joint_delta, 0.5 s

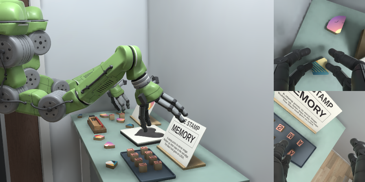R joints 17 -8 77 60 145 129 155, 588 -303 990, 48 5 -88, 74 -56 37, 126, tips 18 -74 147, 18 74 147, -18 74 147, -18 -74 147. L joints 38 -20 73 55 152 100 -127, 488 496 835, 36 22 -91, 52 -85 0, 36, tips 18 26 146, 18 -26 146, -18 -22 148, -18 22 148. Torso joints 650. Base. Camera 395 -1426 1337, 9 97 -21, 100 -9 -2

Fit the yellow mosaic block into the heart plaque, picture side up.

R501499500500500500500500 L468465582531431604496500t500500500i500500500m500516494r500483494 B500500500
